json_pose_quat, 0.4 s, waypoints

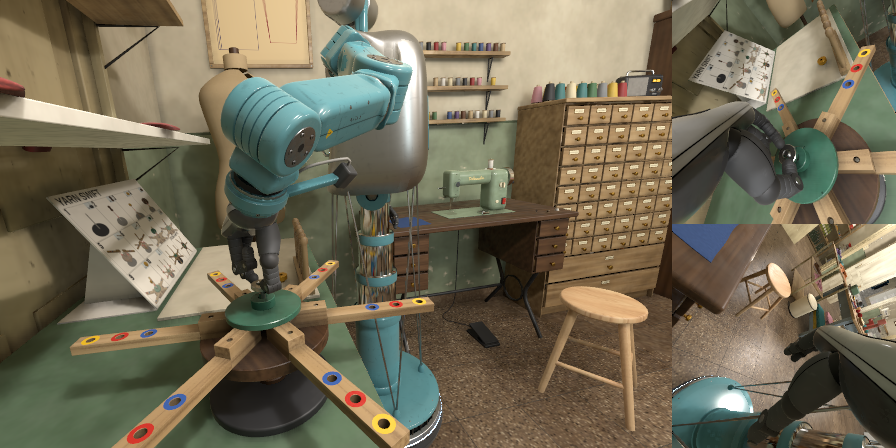R 2 -254 0, 3 28 -96, -100 -4 -4, 96, tips 15 -12 123, 21 106 124, 4 106 125. L 80 692 152, -2 1 -100, -81 58 3, 10, tips 17 -29 107, 18 -64 108, 6 -45 63. Base. Camera -113 1040 329, 23 -95 -24, -97 -22 -5
{"right": {"position": [0.002, -0.254, 0.000], "rotation": [0.112, -0.715, 0.685, 0.089], "gripper": 0.096, "thumb": [0.015, -0.012, 0.123], "index": [0.021, 0.106, 0.124], "middle": [0.004, 0.106, 0.125]}, "left": {"position": [0.080, 0.692, 0.152], "rotation": [0.006, 0.457, -0.890, -0.011], "gripper": 0.010, "thumb": [0.017, -0.029, 0.107], "index": [0.018, -0.064, 0.108], "middle": [0.006, -0.045, 0.063]}, "base": [0.000, 0.000, 0.000]}

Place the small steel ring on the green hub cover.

{"left": {"position": [0.080, 0.692, 0.145], "gripper": 0.000, "thumb": [0.017, -0.035, 0.104], "index": [0.019, -0.056, 0.105], "middle": [0.006, -0.045, 0.062]}}
